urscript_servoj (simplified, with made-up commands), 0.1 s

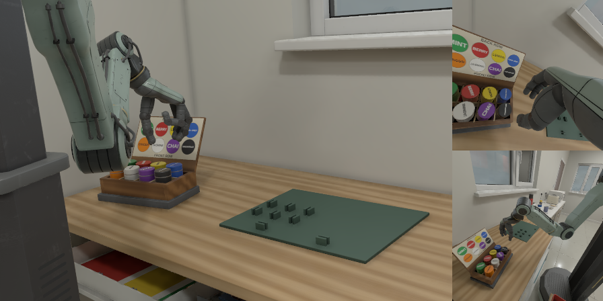R joints -28 26 100 -30 -104 49, 640 201 990, -2 5 -100, 84 -55 -4, 52, tips 19 20 148, 31 92 150, 8 92 150, -14 48 79. Torso joints 692. Base. Camera -542 -577 1274, 87 44 -23, 43 -90 -8
servoj([-0.4921, 0.4479, 1.7440, -0.5260, -1.8119, 0.8564])
rq_move(139)
set_thumb([0.019, 0.020, 0.148])
set_index([0.031, 0.092, 0.150])
set_middle([0.008, 0.092, 0.150])
set_ring([-0.014, 0.048, 0.079])
set_torso([0.692])
set_base([0.000, 0.000, 0.0000])

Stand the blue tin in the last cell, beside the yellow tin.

servoj([-0.4842, 0.3741, 1.9370, -0.4820, -1.8660, 0.6860])
rq_move(140)
set_thumb([0.020, 0.020, 0.148])
set_index([0.031, 0.091, 0.150])
set_middle([0.008, 0.091, 0.150])
set_ring([-0.014, 0.048, 0.080])
set_base([0.000, 0.000, -0.0001])
